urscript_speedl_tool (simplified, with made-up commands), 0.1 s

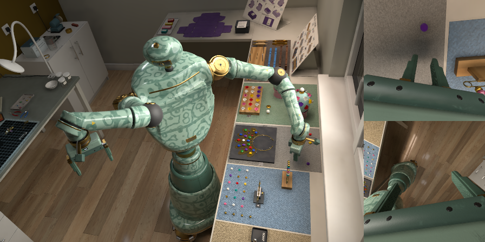R -452 812 694, 0 100 0, -90 0 -44, 110. L 394 1346 1055, 2 100 -1, -55 0 -84, 28. Base. Camera 1397, -11 68 72, 99 16 0

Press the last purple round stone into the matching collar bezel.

right: speedl(in_tool([0.000, 0.000, 0.000, 0.00, 0.00, 0.00]), a=5)
right: rq_move(0)
left: speedl(in_tool([0.153, -0.017, 0.045, 0.05, 0.01, -0.80]), a=5)
left: rq_move(190)
set_base([0.000, 0.000, 0.00])
